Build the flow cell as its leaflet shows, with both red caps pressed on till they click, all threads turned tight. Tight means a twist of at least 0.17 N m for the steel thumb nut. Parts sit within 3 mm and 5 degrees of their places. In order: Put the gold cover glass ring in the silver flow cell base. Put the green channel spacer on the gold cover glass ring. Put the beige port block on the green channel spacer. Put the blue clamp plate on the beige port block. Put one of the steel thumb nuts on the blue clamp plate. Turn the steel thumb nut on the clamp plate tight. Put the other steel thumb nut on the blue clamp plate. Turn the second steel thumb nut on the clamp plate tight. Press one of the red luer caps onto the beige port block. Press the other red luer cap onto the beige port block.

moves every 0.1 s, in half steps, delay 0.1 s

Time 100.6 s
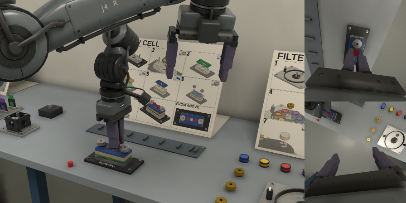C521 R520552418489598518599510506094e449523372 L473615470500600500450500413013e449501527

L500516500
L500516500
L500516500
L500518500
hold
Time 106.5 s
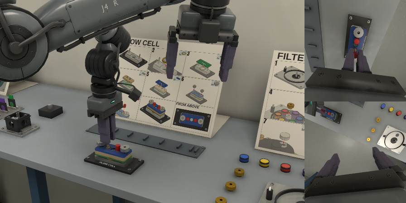C521 R520552418489598518599510506094e449523372 L467615473500600500450500413013e445500531

hold
hold
L498506500
L498514500
L498516500
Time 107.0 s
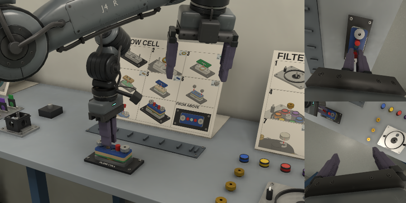C521 R520552418489598518599510506094e449523372 L467616474500600500450500413013e445500531

L500514500
L500514500
L500518500
L500520500
hold
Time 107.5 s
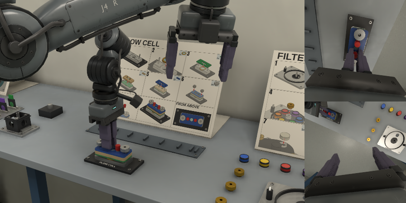C521 R520552418489598518599510506094e449523372 L468618474499600500450500414013e445501529

hold
L498506500
L498498500
L500496500
hold
hold
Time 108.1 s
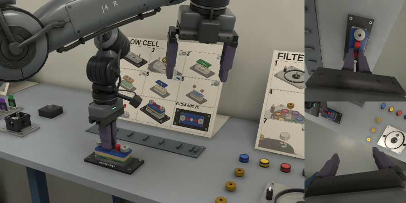C521 R520552418489598518599510506094e449523372 L468618474500600500450500413013e445501530

L500500500
hold
hold
hold
L500500500500500500511
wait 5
L500498500
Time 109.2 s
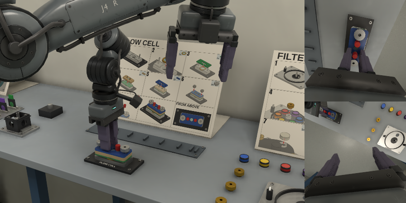C521 R520552418489598518599510506094e449523372 L468618474500600500450500413024e445501530

L498472500500500498500
L496438502498500496540
L484422506496500486540
L470422506494500474540
L458428504494500470540
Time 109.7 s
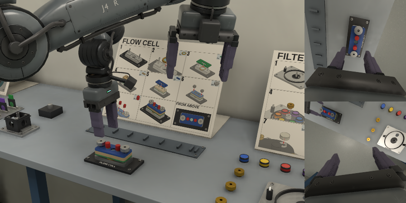C521 R520552418489598518599510506094e449523372 L464602474511599497450503413066e440494542

L460432504492500468527
L466442504492500472500
L470454506496500478500
L482470504498500484500
hold
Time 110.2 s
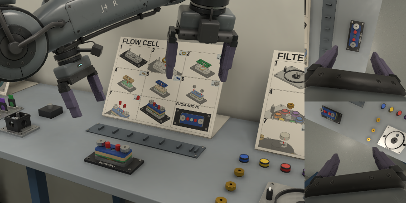C521 R520552418489598518599510506094e449523372 L456588475533594493451510413093e431485554

hold
hold
hold
hold
hold
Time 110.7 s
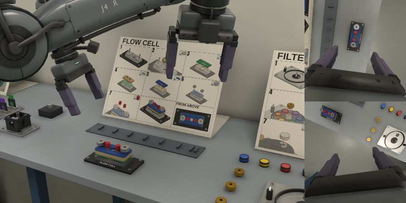C521 R520552418489598518599510506094e449523372 L456588475533594492451510413093e431485554

hold
hold
hold
hold
hold
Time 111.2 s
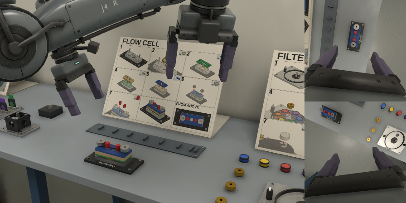C521 R520552418489598518599510506094e449523372 L456588475533594492451510413093e431485554

done
